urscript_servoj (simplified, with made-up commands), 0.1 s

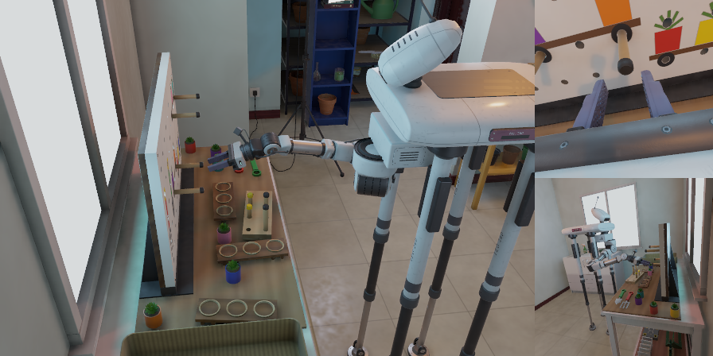R joints 107 70 -84 121 -121 34 17, 735 -297 193, 95 2 -31, 2 -100 0, 42. Torso joints 618. Base. Camera 678 1201 1116, -8 -83 -55, -100 9 0
servoj([1.8732, 1.2291, -1.4746, 2.1154, -2.1133, 0.5947, 0.2979])
rq_move(157)
set_torso([0.618])
set_base([0.000, 0.000, 0.0000])

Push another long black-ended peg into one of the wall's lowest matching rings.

servoj([1.8741, 1.3465, -1.4493, 2.1604, -2.0066, 0.7377, 0.3465])
set_base([0.000, 0.000, 0.0005])
